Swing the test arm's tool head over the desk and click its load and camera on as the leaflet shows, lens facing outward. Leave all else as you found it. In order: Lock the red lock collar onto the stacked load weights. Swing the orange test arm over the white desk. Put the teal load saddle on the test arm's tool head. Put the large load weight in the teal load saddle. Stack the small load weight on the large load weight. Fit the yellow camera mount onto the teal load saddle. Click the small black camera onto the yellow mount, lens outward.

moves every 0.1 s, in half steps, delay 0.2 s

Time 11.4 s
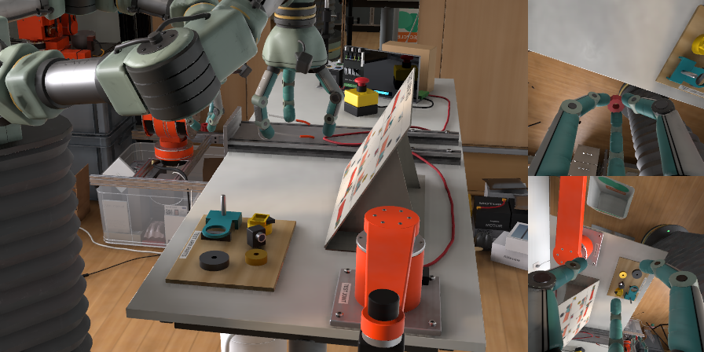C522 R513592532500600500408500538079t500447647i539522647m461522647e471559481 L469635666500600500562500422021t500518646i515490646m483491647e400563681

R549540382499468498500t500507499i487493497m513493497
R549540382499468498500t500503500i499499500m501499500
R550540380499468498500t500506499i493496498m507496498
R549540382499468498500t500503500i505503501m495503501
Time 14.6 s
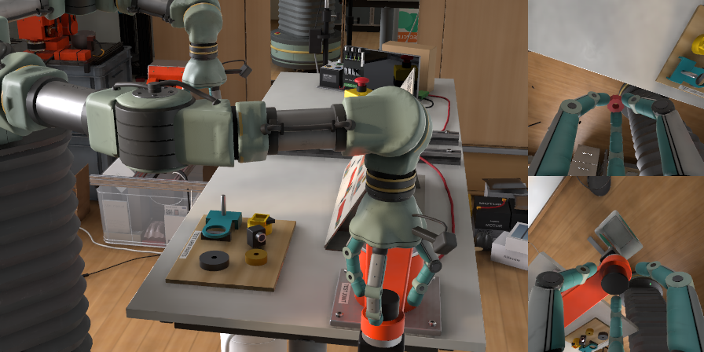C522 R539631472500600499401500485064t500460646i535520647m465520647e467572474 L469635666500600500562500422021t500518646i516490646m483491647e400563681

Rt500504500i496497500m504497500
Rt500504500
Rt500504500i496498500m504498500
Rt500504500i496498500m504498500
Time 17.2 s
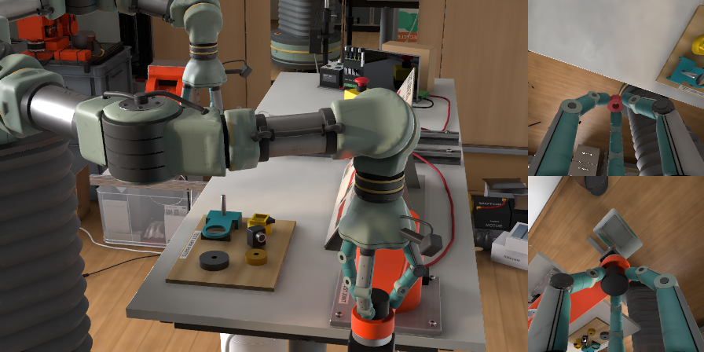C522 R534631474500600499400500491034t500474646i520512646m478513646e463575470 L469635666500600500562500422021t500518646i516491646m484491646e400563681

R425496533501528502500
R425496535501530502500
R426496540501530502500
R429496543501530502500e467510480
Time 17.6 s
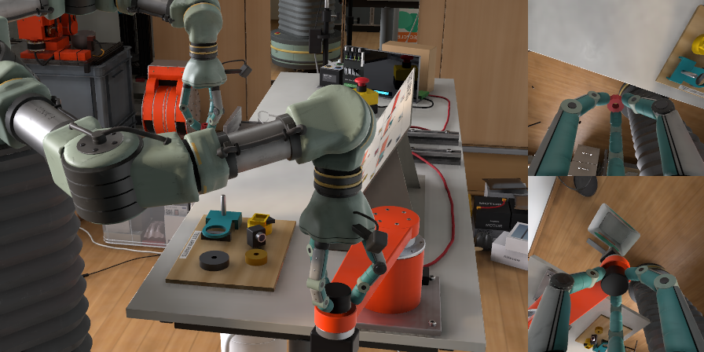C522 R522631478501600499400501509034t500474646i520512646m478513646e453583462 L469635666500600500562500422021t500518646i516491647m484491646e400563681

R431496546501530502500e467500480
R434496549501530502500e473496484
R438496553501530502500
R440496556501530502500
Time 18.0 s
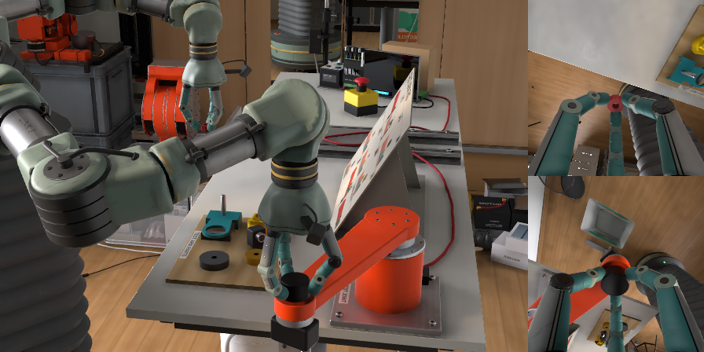C522 R509631485501600499404501528034t500474646i520512646m478513646e445587457 L469635666500600500562500422021t500518646i516491647m484491646e400563681

R443496559500530500500
R446496562500530500500
R450496564501530502500
R452496564503530500500m515489493
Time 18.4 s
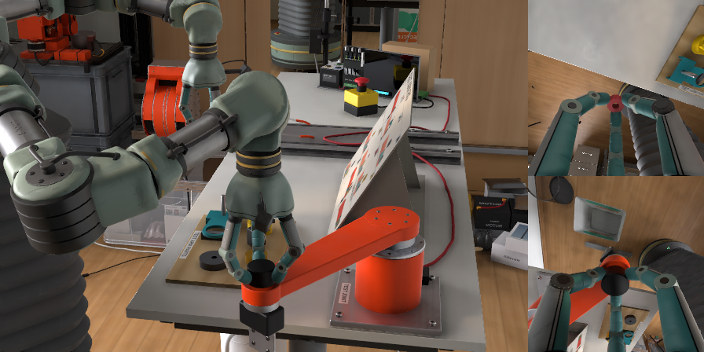C522 R497631495500600499412501547034t500474646i520512646m478513646e442588455 L469635666500600500562500422021t500518646i516491647m484491646e400564681

R455496567503530500500
R461496571500530500500
R463496574500530500500
R466496574500530500500
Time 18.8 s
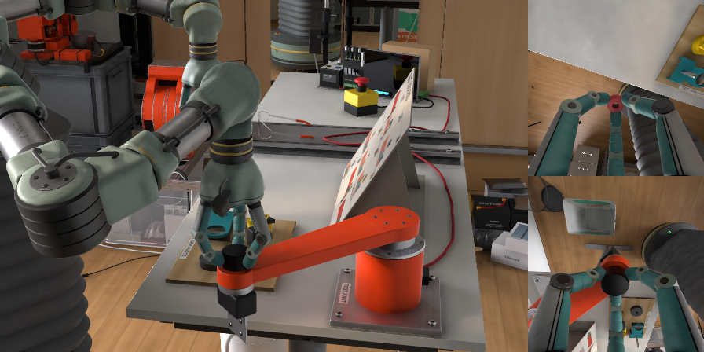C522 R488631507501600500423501564034t500474646i520512646m478513646e443590456 L469635666500600500562500422021t500518646i516491647m484491646e400564681

R472496574503530500500
R476496576503530500500
R480496578503530500500
R483496578500530500500
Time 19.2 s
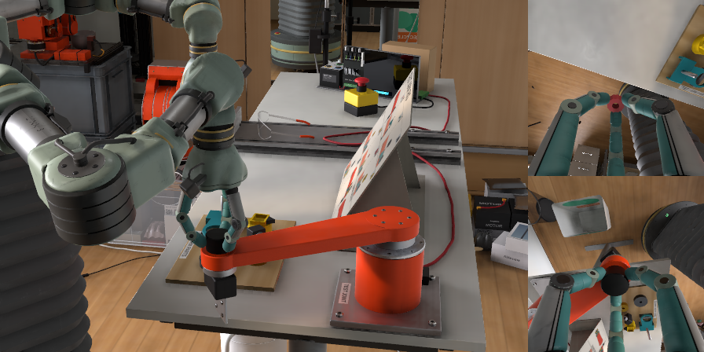C522 R482631521500600499437501578034t500474646i520512646m478513646e450587460 L469635666500600500562500422021t500518646i516491647m484491646e400564681

R487496580500530500500
R491496582502530499500
R495496580503530500500e563440567
R500496577503528500500e557450570
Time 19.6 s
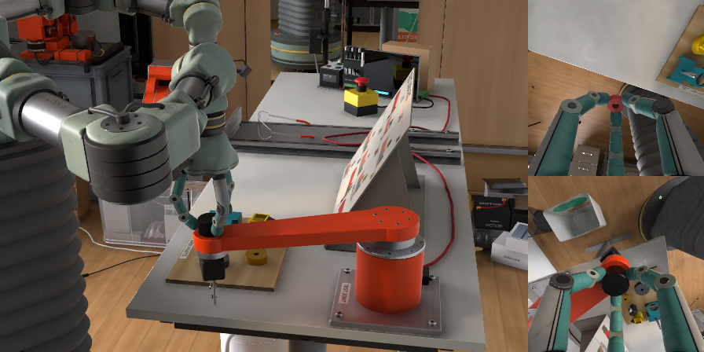C522 R478631535500600499453501588034t500474646i520512646m478513646e462577468 L469635666500600500562500422021t500518646i516491647m484491646e400563681

R502498570503526500500
R504496560502522499500
R505496546502518499500
R504498536502512499500
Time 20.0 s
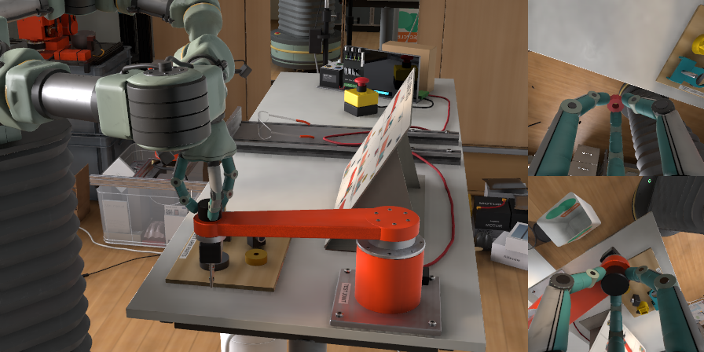C522 R477631549500600499470501596034t500474646i520512646m478513646e472566480 L469635666500600500562500422021t500518646i516491647m484491646e400563681

R504498523
hold
hold
hold
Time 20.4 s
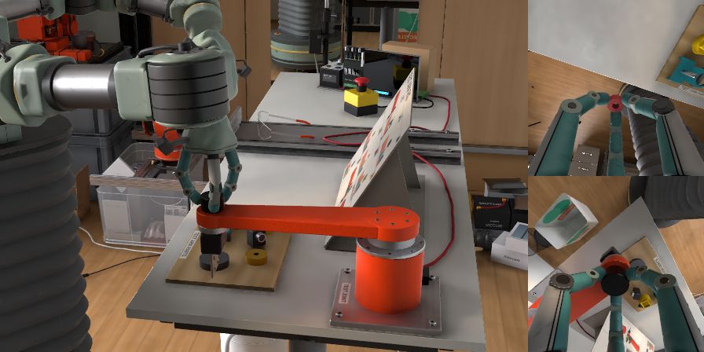C522 R478631556500600499479501598034t500474646i520512646m478513646e477563487 L469635666500600500562500422021t500518646i516491647m484491646e400563681

Rt500510496i489493495m511491495
Rt500503499i496498499m504497499
R501496502500500500500t500499500i501500500m499500500
Rt500498500i502501500m498501500
Rt500497500i502502500m497502500
Rt500496500i503502500m496502500
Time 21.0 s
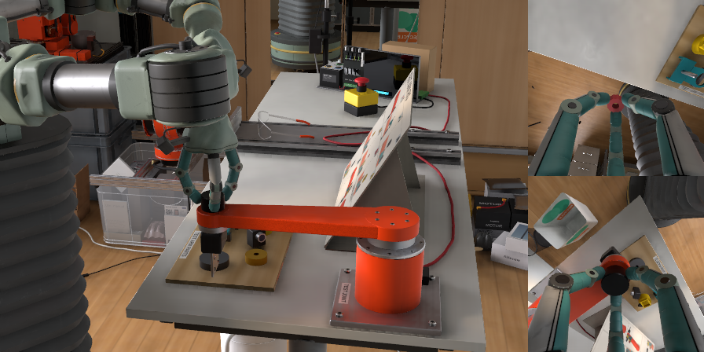C522 R478631557500600499479501598037t500473646i522512646m477514647e477563487 L469635666500600500562500422021t500518646i516491647m484491646e400563681

R498498501t500488500i512507500m490506500 Li490506495m509506496
Rt500490500i513508500
Ri509505500
hold
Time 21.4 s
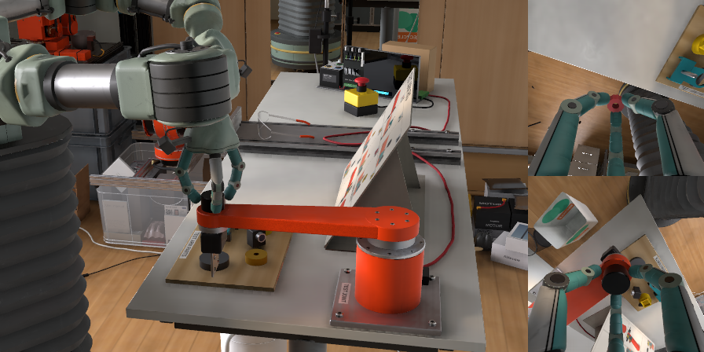C522 R479631557500600500479500598052t500465646i529516647m470517647e477563487 L469635666500600500562500422021t500518646i516491646m484491646e400563681

Rt500499500
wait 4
R500496500
hold
hold
hold
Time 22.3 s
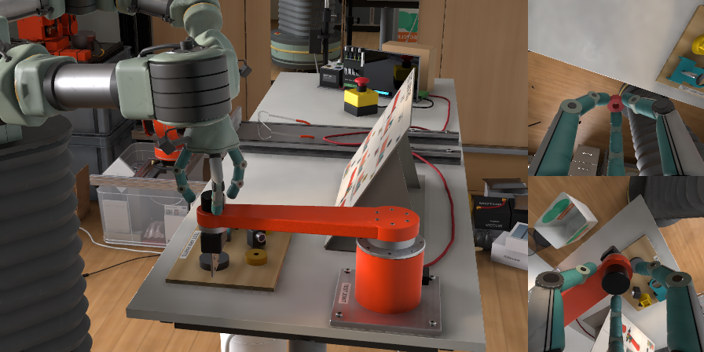C522 R479631557500600499479501598064t500460646i535520647m466520647e477563487 L469635666500600500562500422021t500518646i516491646m484491647e400563681

R497476503
R497456508500496500500t500504500i496498500m504498500
R498454528500482500500t500512500i489494500m510494500
R497470552500466500500m510494500
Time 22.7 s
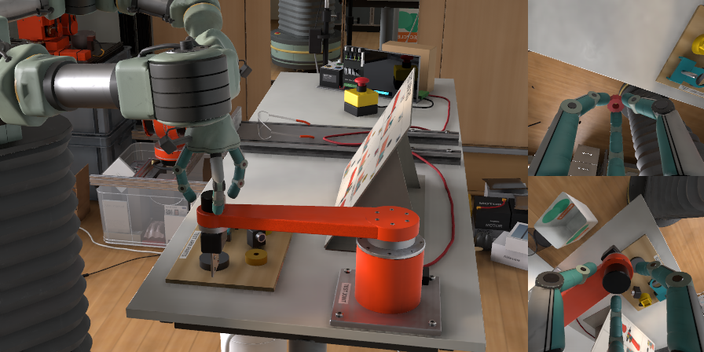C522 R479630557500600499479500598064t500460646i535520647m466520647e477563487 L469635666500600500562500422021t500518646i516491646m484491647e400563681

R497498579500450500500t500512500i489494500m511494500
R497520598500438500500t500501500i498499499m502499499
R497534608500430500500t500505498i493496497m507496497e543482621
R497538610502428499500t500505500i496497500m504497500e536488625
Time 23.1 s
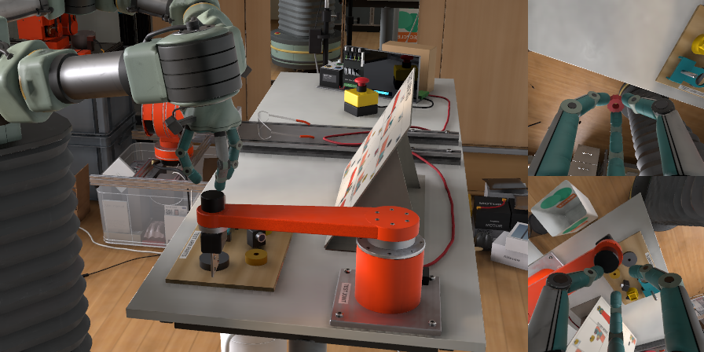C522 R479625565500600500461500592040t500472646i525514647m475514647e481557496 L469635666500600500562500422021t500518646i516491646m484491647e400563681

R497540610502428499500t500504501i497498501m503498501
R497540610503428500500t500502501i498499501m501499501
R496538612501428502500t500502499i496498499m504498499
R496538612500428500500t500508496i489494495m511494495
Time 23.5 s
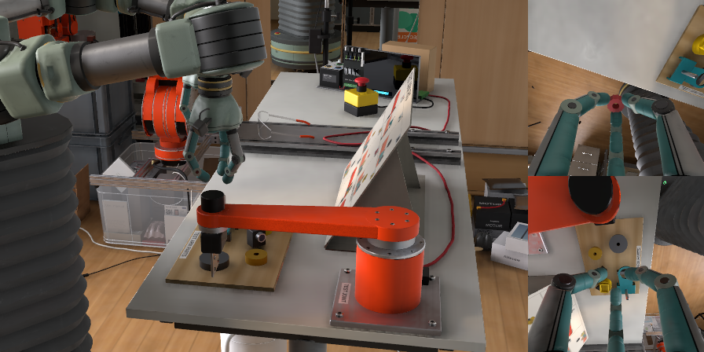C522 R479632586500600499424501565029t500478646i520511646m480511646e488555519 L469635666500600500562500422021t500518646i516491646m484491647e400563681

R499538609502430499500t500503499i497498499m503499499
R498538602502434499500t500505499i494497498m506497498
R498540586502444499500t500496503i505503503m495503503
R496544566502456499500
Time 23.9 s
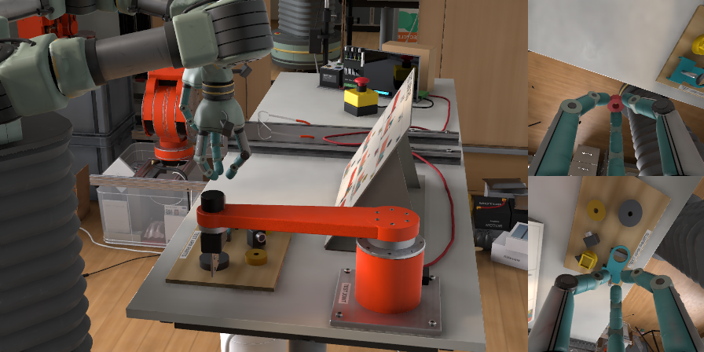C522 R479640607500600499403500524015t500483644i513507644m487508644e490557542 L469635666500600500562500422021t500518646i516491646m484491647e400563681

R497548539502474499500
R497544515502488499500
R497528503
R499512498m499500500 Lm510505495
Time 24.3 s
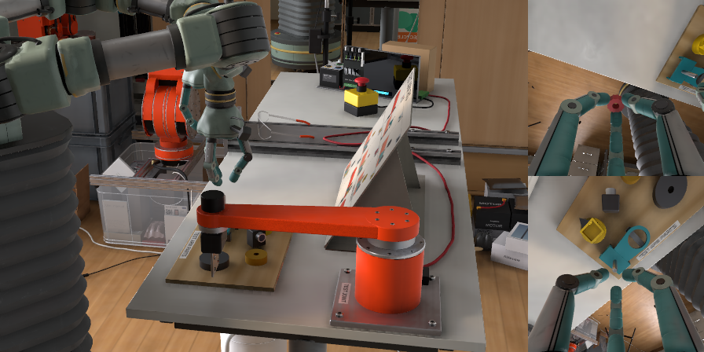C522 R479649621500600499400500493024t500479647i517510646m483510646e489563556 L469635666500600500562500422021t500518646i516491646m484491647e400563681

hold
hold
R497496500
R497500500
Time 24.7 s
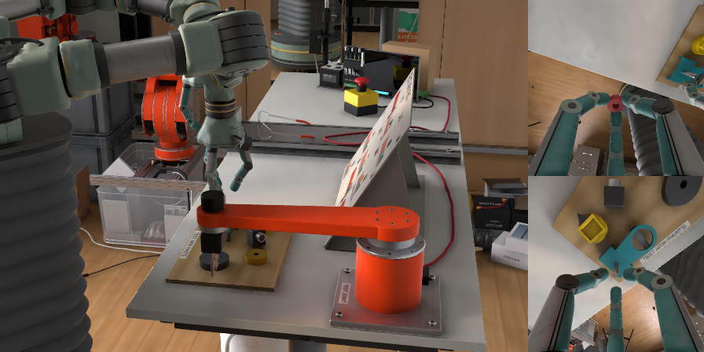C522 R479653621500600500400500492025t500479647i518510647m482510647e489565557 L469635666500600500562500422021t500518646i516491646m484491646e400563681

R499514498
R499532496
R499544496e499528514
R499546498
R497544500
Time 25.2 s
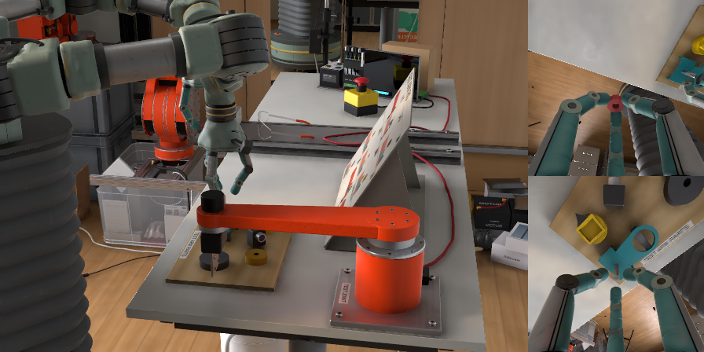C522 R480656621500600500400500492025t500479647i518510647m482510647e489567558 L469635666500600500562500422021t500518646i516491646m484491646e400563681

R497538500
R497522500
hold
R499498498
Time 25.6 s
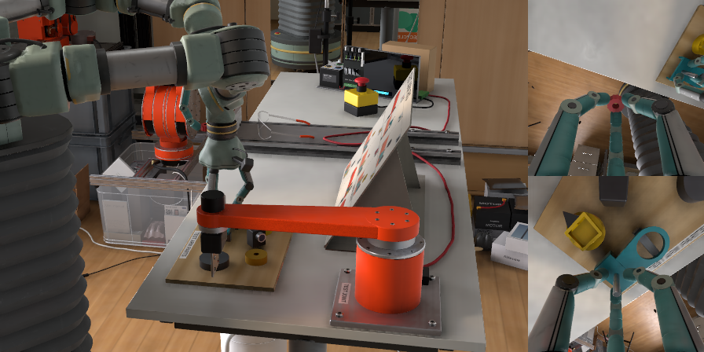C522 R480665621500600500400500492025t500479647i518510647m482510647e489572559 L469635666500600500562500422021t500518646i516491646m484491646e400563681

Rt500505500i497498500m503498500
Rt500506500i496498500m504498500
Rt500506499i496497500m504498500
Rt500506499i496497500m504498500
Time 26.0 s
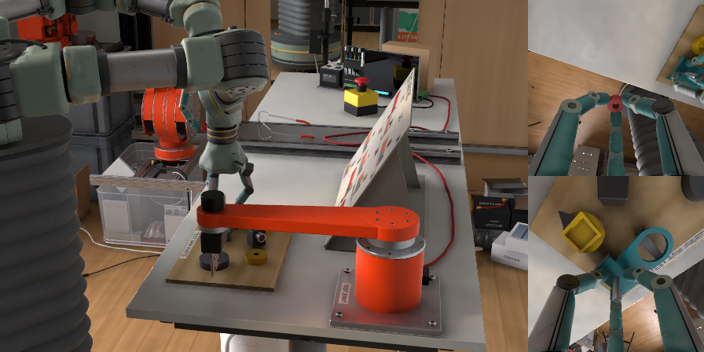C522 R480666621500600500400500492022t500481647i517510647m483510647e489573559 L469635666500600500562500422021t500518646i516491646m484491646e400563681

Rt500506500i496497500m504498500
Ri495498500m504498500
Rt500505500i495498500m505497500
Rt500505500i495498500m500500499
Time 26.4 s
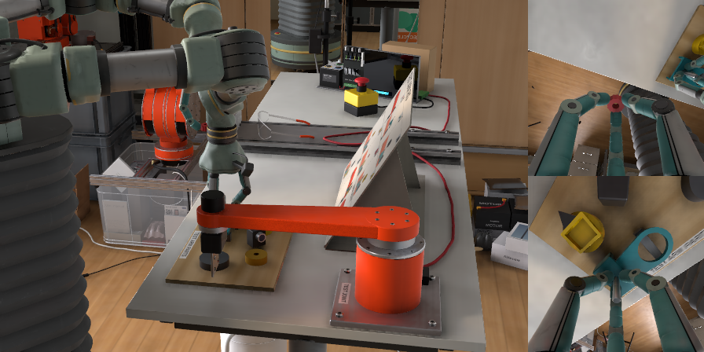C522 R480666621500600500400500492011t500489647i512506647m487508647e489573559 L469635666500600500562500422021t500518646i516491646m484491646e400563681

Rt500501499i498499499m502499499
Rt500504497i494497496m506496496
R497496500t500504497i494496496m508495496
R497478500t500503498i496497497m506497497
R497460500
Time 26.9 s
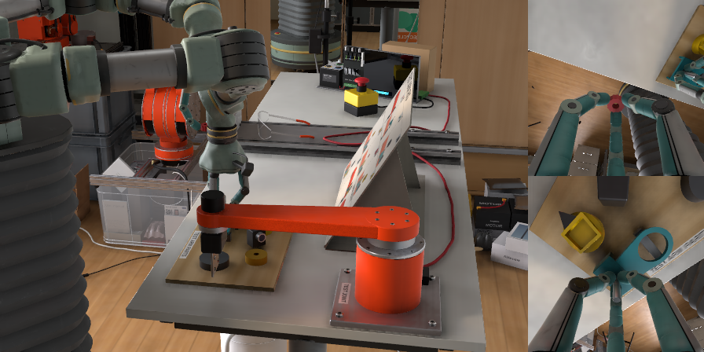C522 R480666621500600500400500492007t500491647i509506647m488507647e489573559 L469635666500600500562500422021t500518646i516491646m484491646e400563681

R497450500i496498498m505498498
R496454498
R497470500
R497486500t500504499m505497498
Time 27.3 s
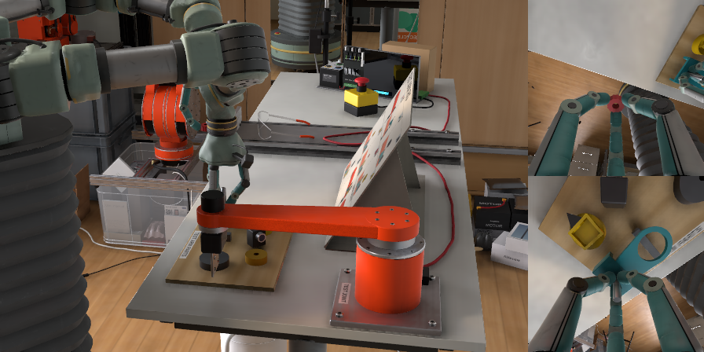C522 R480661621501600500400500492006t500491646i509505646m489507646e489570558 L469635666500600500562500422021t500518646i516491646m484491646e400563681

Rt500504498i494497497
Rm506496497
Rt500504498
R497494497500502500500
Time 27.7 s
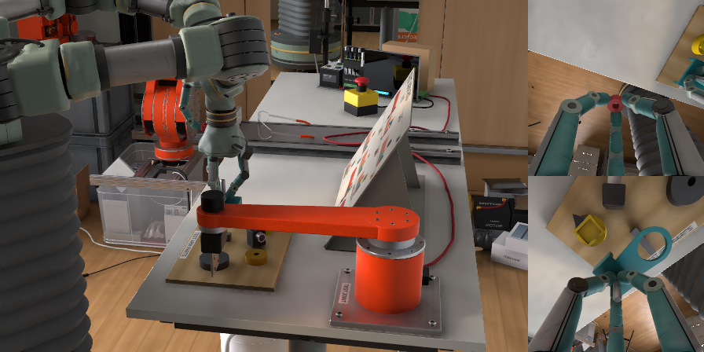C522 R480657621500600500400500492006t500491647i509505647m489507647e489568558 L469635666500600500562500422021t500518646i516491646m484491646e400563681

R498482489500508500500
R502468477500518500500
R507448462500530500500
R511434448498542501500
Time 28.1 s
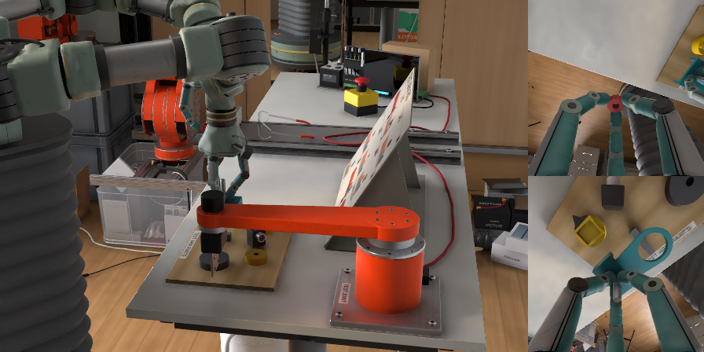C522 R480656620500600500400500494006t500491646i509505647m489506647e489567557 L469635666500600500562500422021t500518646i516491646m484491646e400563681

R514414433498552501500
R516402423498560501500
R516394418498566501500
R518394416498568501500
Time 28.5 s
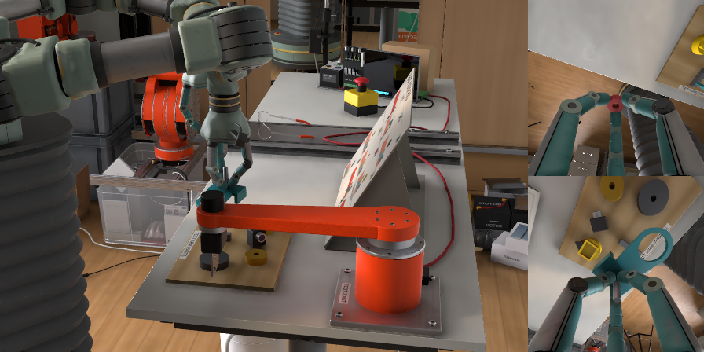C522 R482645611500600500402500519006t500491646i509505647m489506647e490560546 L469635666500600500562500422021t500518646i516491646m484491646e400563681

R518400411498570501500e484456401
R522410402498570501500e478464395
R524428390498572501500e473478389
R526446380498572501500
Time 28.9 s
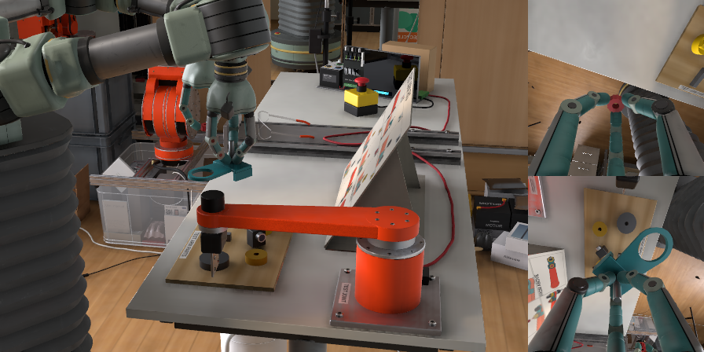C522 R486626595499600500419499559006t500491646i509505647m489506647e488551526 L469635666500600500562500422021t500518646i516491646m484491646e400563681

R527468374498570501500
R526482377498566501500
R524494390498558501500
R520500409498548501500
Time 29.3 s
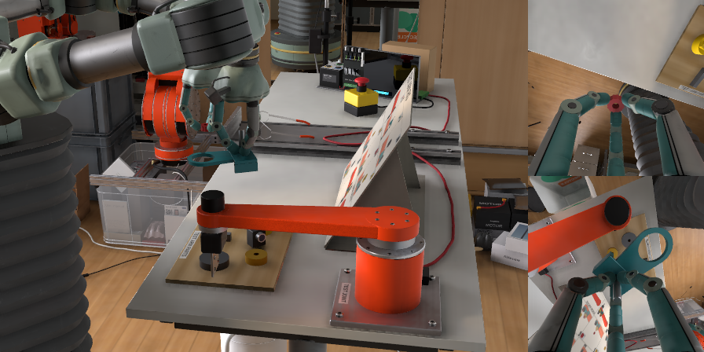C522 R491615574498600501454498589006t500491646i509505647m489506647e482550503 L469635666500600500562500422021t500518646i516491646m484491646e400563681

R515512437500532500500
R507522462499520498500
R501520483
hold
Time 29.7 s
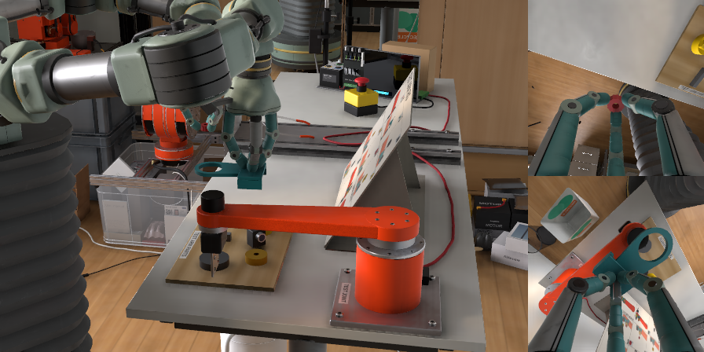C522 R495616556498600502485498599006t500491646i509505647m489506647e476557487 L469635666500600500562500422021t500518646i516491646m484491646e400563681

hold
hold
hold
hold
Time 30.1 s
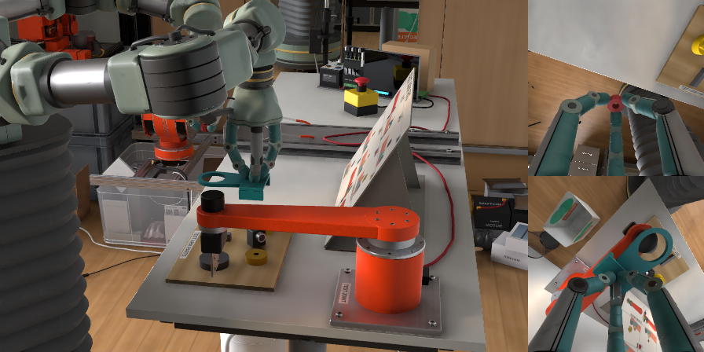C522 R496619554498600501489498599006t500491646i509505647m489506647e475559486 L469635666500600500562500422021t500518646i516491646m484491646e400563681

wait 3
R496506501500498500500
R496516501500496500500m506498497
R496520501500494500500
R496520501500494500500
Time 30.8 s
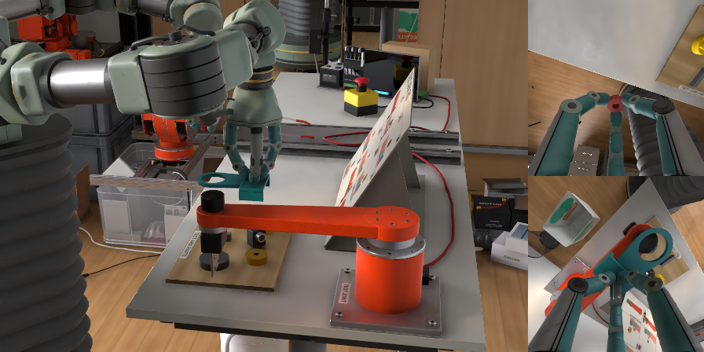C522 R496619554498600501488499599006t500491646i509505647m489506647e475559486 L469635666500600500562500422021t500518646i516491646m484491646e400563681

R496516501
R496516501
R496514501
R497512500
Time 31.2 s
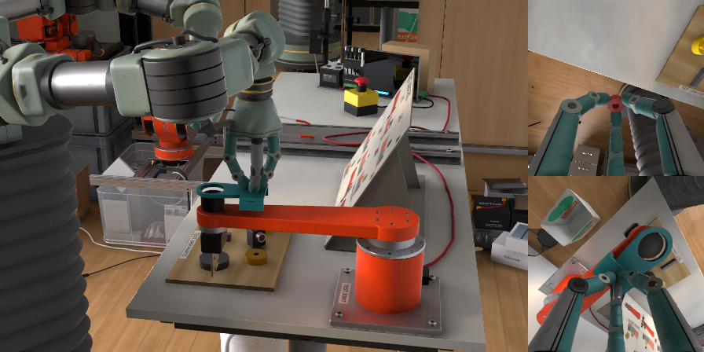C522 R496624554498600501485499599006t500491646i509505647m489507646e475561486 L469635666500600500562500422021t500518646i516491646m484491646e400563681

R497506500
hold
hold
hold
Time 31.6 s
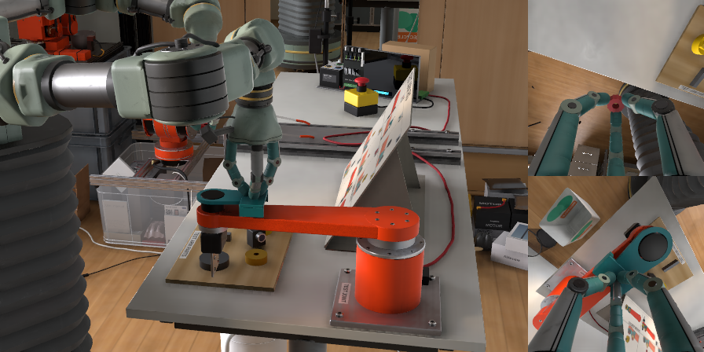C522 R496626554498600501485499599006t500491646i509505647m489507646e476562486 L469635666500600500562500422021t500518646i516491646m484491646e400563681

R496506498
R496518498500502500500
R496524498
R496522501499502498500
R496520501
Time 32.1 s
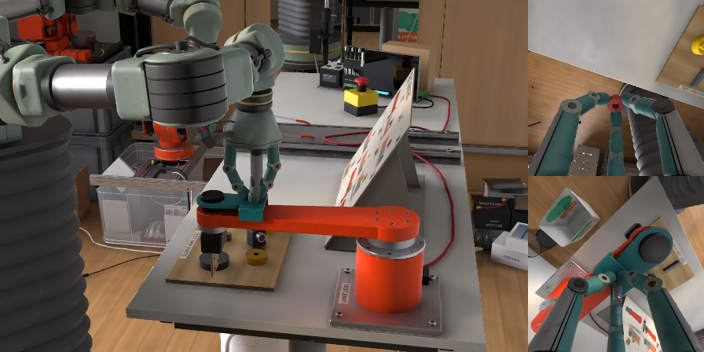C522 R496629554498600501486499599006t500491646i509505647m489507646e476563486 L469635666500600500562500422021t500518646i516491646m484491646e400563681

R496518501
R496522498
R497530497
hold
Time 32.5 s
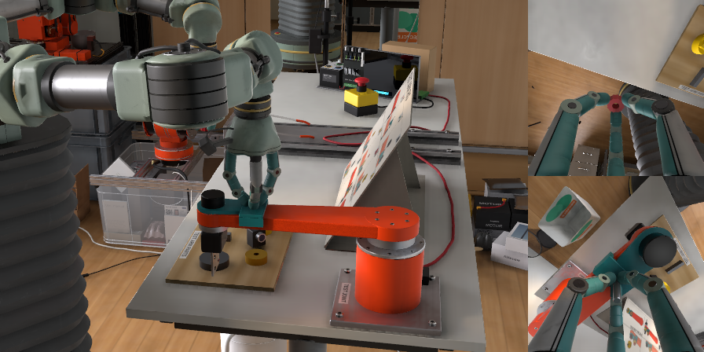C522 R496631554499600501486499599006t500491646i509505646m489507646e476564486 L468635666500600500562500422021t500518646i516491646m484491646e400563681

hold
hold
R496518493
R496510493
R496500493
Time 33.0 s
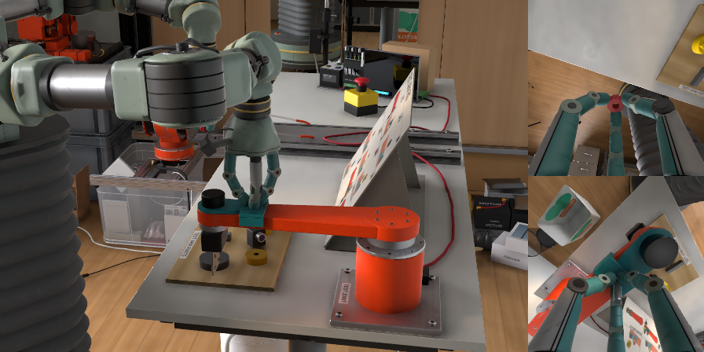C522 R496631555500600501486499599006t500492646i509506646m489507646e476564487 L468635666500600500562500422021t500518646i516491646m484491646e400564681

R496492495
R496490498
hold
hold
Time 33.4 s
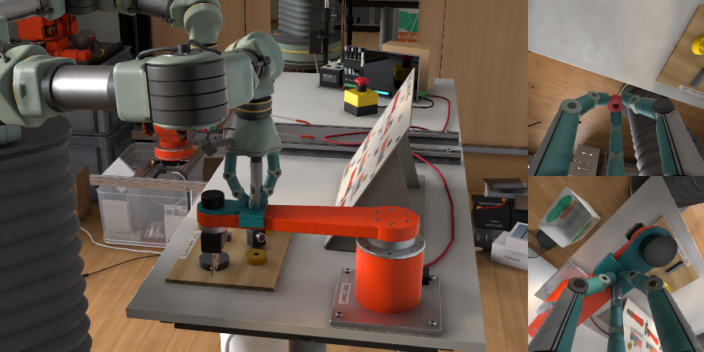C522 R496631554498600500486499599006t500491646i509506646m489507646e476564486 L469635666500600500562500422021t500518646i516491646m484491646e400564681

hold
hold
R497496500i496498498m505497498
Rt500501499i499499499m502499499
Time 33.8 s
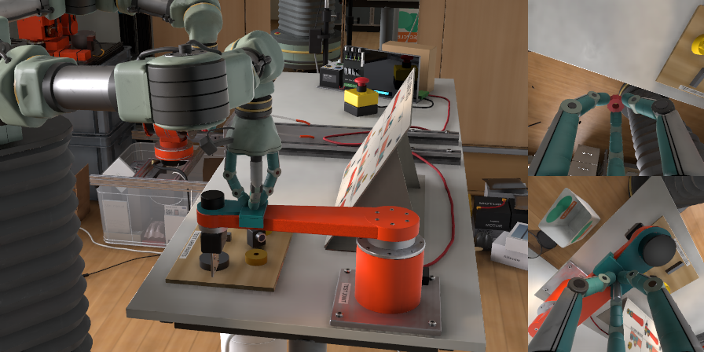C522 R496631554498600501486499599006t500491646i509506647m489507647e476564486 L469635666500600500562500422021t500518646i516491646m484491646e400563681

R497498500t500499500i501500500m499500500
Rt500498500i502501500m498501500
Rt500497500i503502500m497502500
Rt500496500i504502500m496503500
Rt500491500i506504500m495503500
Ri505503500m497501500
hold
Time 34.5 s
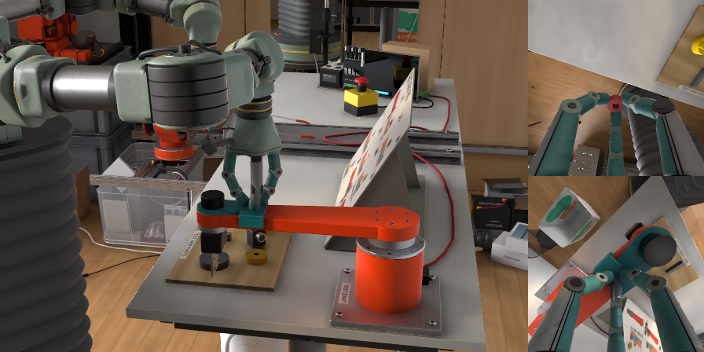C522 R496631554498600501486499599014t500487647i513507647m485509647e476564486 L469635666500600500562500422021t500518646i516491646m484491646e400563681

R496492501
R496472501
R496448501500494500500t500496500i504502500m496502500
R493436504500476500500t500488500i511506500m489506500
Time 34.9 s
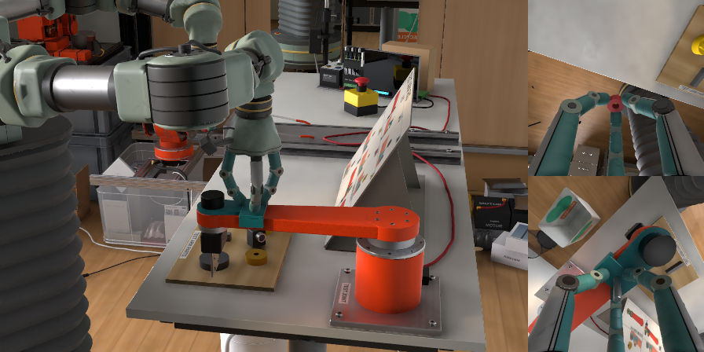C522 R496631554498600501486499599023t500480646i517510647m483510647e476564486 L469635666500600500562500422021t500518646i516491646m484491646e400563681

R491440508500456500500t500480500i517510500m482510500
R491464511500438500500t500482500i516510500m483510500
R489486512500428500500
R488500513499422498500
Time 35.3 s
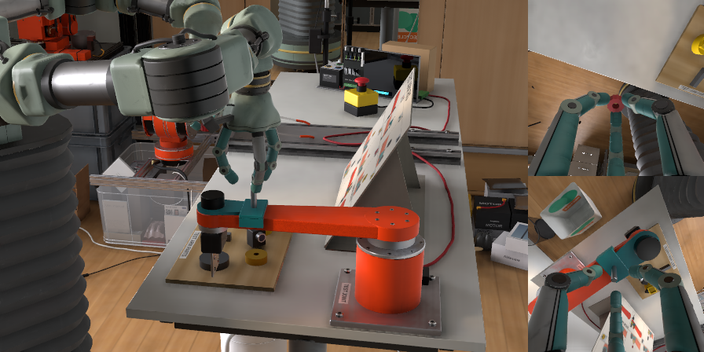C522 R495620555498600501468499595051t500465647i529516647m471516647e476561486 L469635666500600500562500422021t500518646i516491646m484491646e400563681

R488502513499422498500
R488502513500422500500i501500500
R488502513500422500500e507486518
R488502513500420500500e507484518
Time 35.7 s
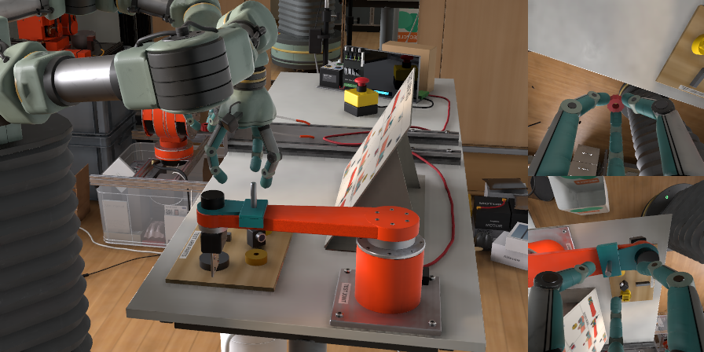C522 R493620557499600499426500568068t500458647i536521647m463521647e477559489 L469635666500600500562500422021t500518646i516491646m484491646e400563681

R488502513502420499500e506486516
R488502513500422500500
R488504513500422500500
R489504515500422500500
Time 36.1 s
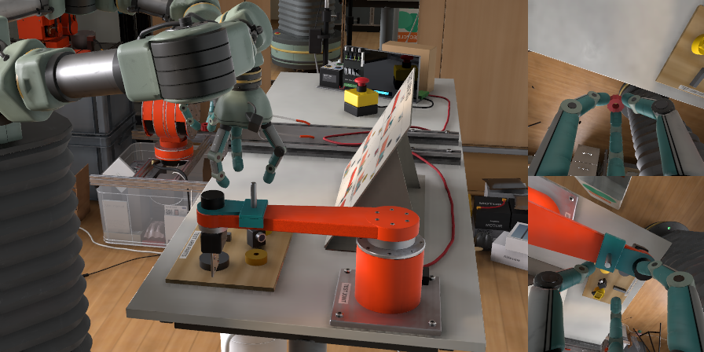C522 R491621559499600499403499522069t500458647i537521647m463521647e478556491 L469635666500600500562500422021t500518646i516491646m484491646e400563681

R486508517502420499500e510504518
R484510521502420499500e513506521
R482514526500422500500
R482518531500422500500
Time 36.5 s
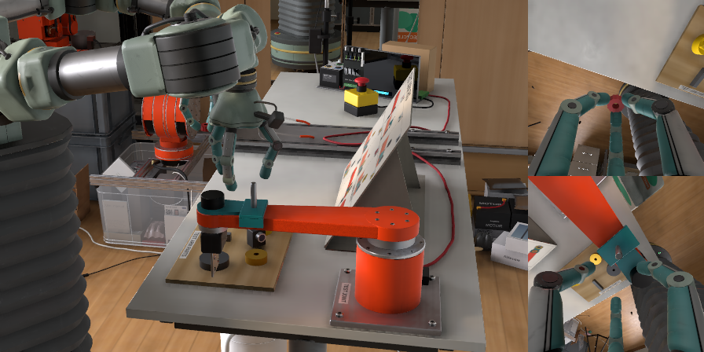C522 R490623562500600499404500471069t500458647i537521647m463521647e479555494 L469635666500600500562500422021t500518646i516491646m484491646e400563681

R480524535500422500500
R480528538501422502500
R480530541501422502500
R478530542503422500500
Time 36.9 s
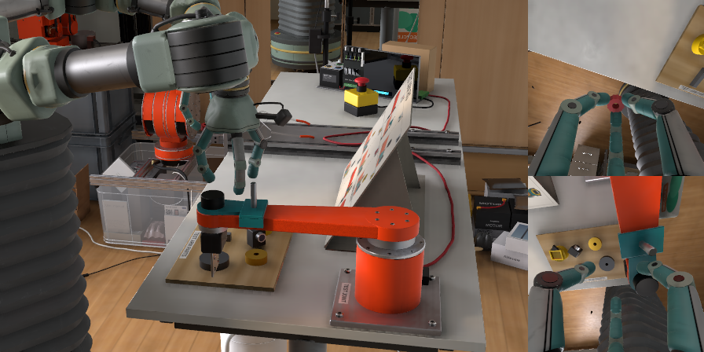C522 R487627568500600499431499428069t500458647i537521647m463521647e482555499 L469635666500600500562500422021t500518646i516491646m484491646e400563681

R477534541502422499500e517496551
R472556535502428499500
R467582526500436500500
R466604513501454502500
